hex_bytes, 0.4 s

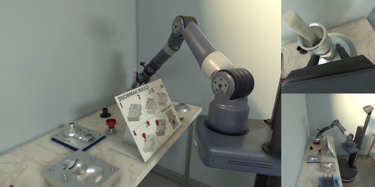R -33 328 1251, -57 73 38, 56 0 83, 57. Base. Camera 504, 0 29 96, 100 0 0

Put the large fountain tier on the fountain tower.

8168027EE7FC80B7FD4AA800800800
